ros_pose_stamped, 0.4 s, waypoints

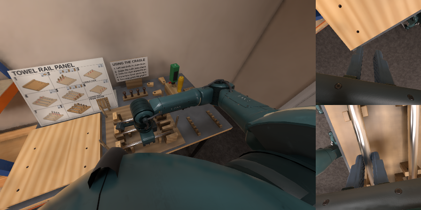R 315 -51 64, 0 -1 -100, 100 0 0, 15. L 288 418 167, -1 1 -100, -71 -70 0, 20. Base. Head -20 48. Camera 103 -27 527, 63 -23 -74, -34 -94 0
right_pose: {position: {x: 0.3148, y: -0.0513, z: 0.0642}, orientation: {x: 0.707, y: 0.707, z: -0.001, w: 0.004}}
right_gripper: {position: 0.0148}
left_pose: {position: {x: 0.2877, y: 0.4182, z: 0.1665}, orientation: {x: -0.923, y: 0.385, z: 0.006, w: 0.000}}
left_gripper: {position: 0.0196}
base: {forward: 0.0000, left: 0.0000, turn_left: 0.000}
head: {pan: -0.348, tilt: 0.836}

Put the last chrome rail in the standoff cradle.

right_pose: {position: {x: 0.3150, y: -0.0408, z: 0.0631}, orientation: {x: 0.708, y: 0.707, z: 0.000, w: 0.004}}
right_gripper: {position: 0.0000}
left_pose: {position: {x: 0.2878, y: 0.4182, z: 0.1665}, orientation: {x: -0.923, y: 0.385, z: 0.006, w: 0.000}}
base: {forward: 0.0000, left: -0.0001, turn_left: 0.000}
